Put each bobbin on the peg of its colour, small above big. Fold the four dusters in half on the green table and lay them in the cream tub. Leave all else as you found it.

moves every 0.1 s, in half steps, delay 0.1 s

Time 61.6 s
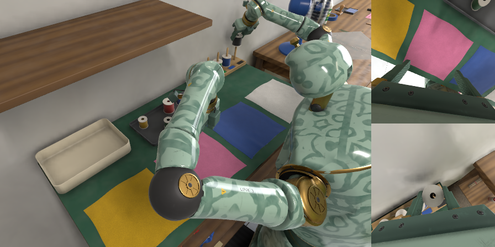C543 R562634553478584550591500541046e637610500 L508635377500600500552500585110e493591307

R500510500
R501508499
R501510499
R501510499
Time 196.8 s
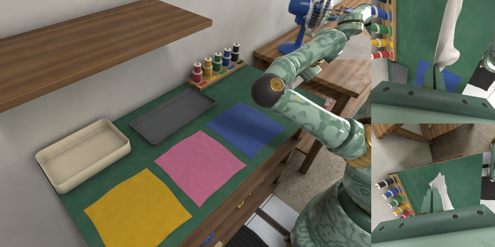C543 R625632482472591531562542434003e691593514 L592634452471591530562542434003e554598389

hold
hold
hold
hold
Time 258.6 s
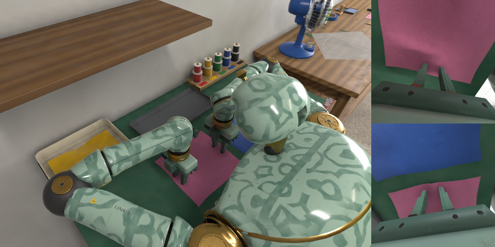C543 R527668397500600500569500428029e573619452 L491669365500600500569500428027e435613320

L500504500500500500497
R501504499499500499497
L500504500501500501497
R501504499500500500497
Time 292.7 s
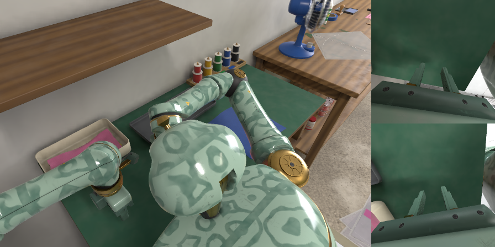C543 R487654365501600500569500428040e537609416 L453656332500600500570500428041e401605283

B499438500
B500434501
B500431501
B500428501
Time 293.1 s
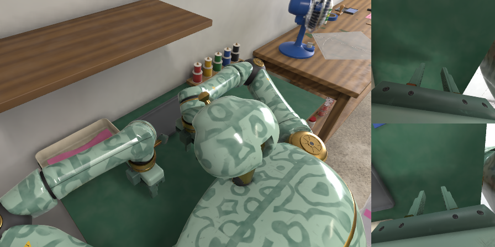C543 R506654382500600500569500428040e555609433 L472656349500600500570500428041e419605300

B499427500
B499426500
B499426500
B500428500
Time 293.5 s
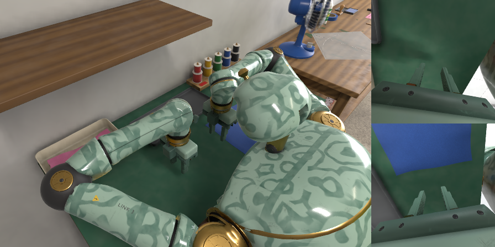C543 R528654403500600500569500428040e577609454 L494656370500600500570500428041e441605321

B500430500
B500434501
B499438501
B499443500
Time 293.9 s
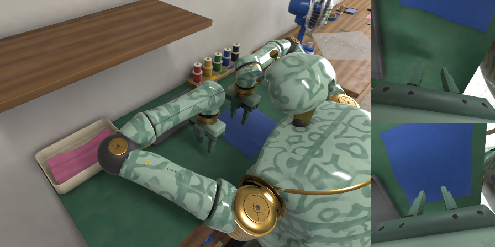C543 R549654423500600500569500428040e598609474 L515656390500600500570500428041e462605341

B499449500
B500456500
B500463500
B500471500
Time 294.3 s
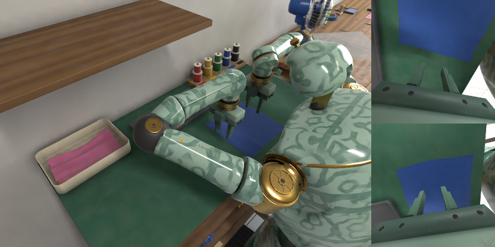C543 R565654438500600500569500428040e613609489 L531656405500600500570500428041e478605356

B500479500
B500487500
hold
hold
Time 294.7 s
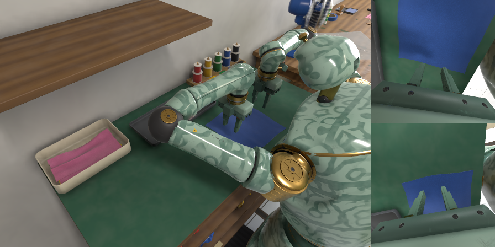C543 R572654445500600500569500428040e620609496 L538656412500600500570500428041e485605362

hold
hold
hold
R501502499 L501502499
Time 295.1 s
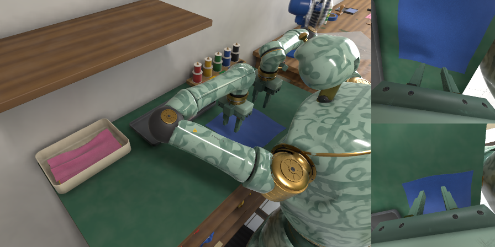C543 R572654445500600500569500428040e620609496 L538656412500600500570500428041e485605362

R503506497 L501506499
R506514494 L503512497
R508520494 L503518497
R510524493 L504524496
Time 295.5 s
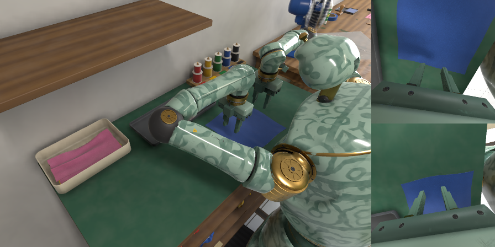C543 R572656444500600500569500428040e620610496 L538657412500600500570500428041e485606363

R510528493 L504528496
R507530493499500501500 L504530496
R507530493 L503530497
R504528496 L503526497
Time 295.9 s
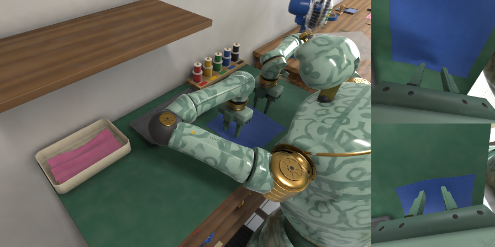C543 R574661443500600500569500428040e620614497 L538663411500600500570500428041e484609364

R504524498 L501522499
R503518500 L501516499
R501510499 L501510499
R500504497
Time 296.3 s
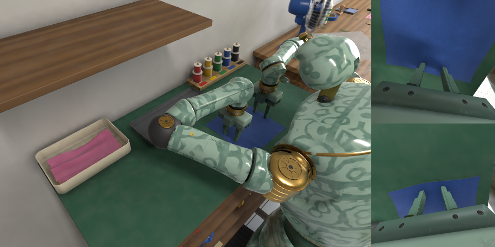C543 R574667443500600500569500428040e620617497 L539668411500600500570500428041e483613364

hold
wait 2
R500500500 L500500500
R500502500 L500502500
R501504499 L501504499
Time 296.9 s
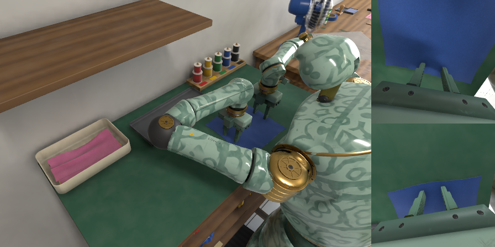C543 R574667442500600500569500428040e620618497 L539669411500600500570500428041e483613364

R503504500 L501504499
R503504500 L501504499
R501506499 L501504499
hold
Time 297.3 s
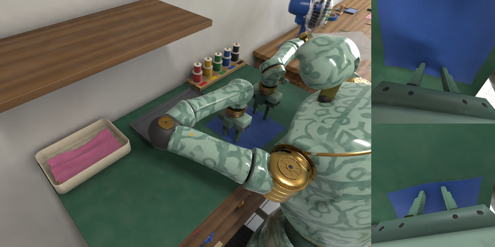C543 R574668443500600500569500428040e620618497 L539669411499600500570500428040e483614364

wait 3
R501504499500500500497 L501504499501502499497
hold
R500504500500500500497 L500504500500500500497
hold
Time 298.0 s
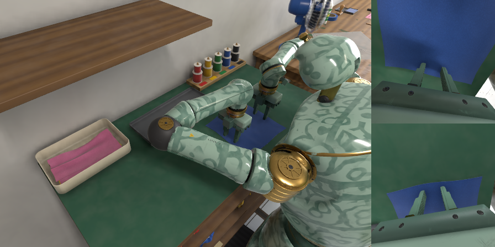C543 R574668442499600500569501428037e620618497 L539669411500600500569500428038e483614364

R500504500500500500497 L500504500500500500497
hold
R500504500500500500497 L500504500500500500497
hold
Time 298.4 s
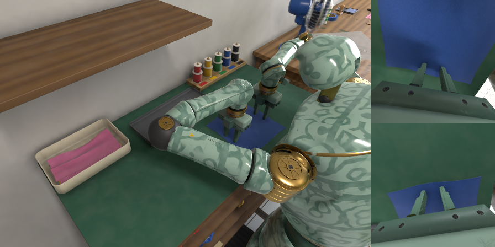C543 R574668442500600500569500428033e620618497 L539669411500600500569500428034e483614364

R501504501500500500497 L500504500500500500497
hold
R500504500500500500497 L500504500500500500497
hold
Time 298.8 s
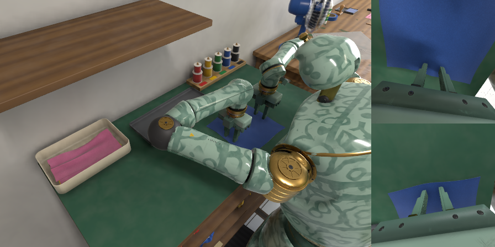C543 R574668442500600500569500428029e620618497 L539669411500600500569500428030e483614364

R500504500500500500497 L500504500500500500497
hold
R501504499500500500497 L500504500500500500497
hold
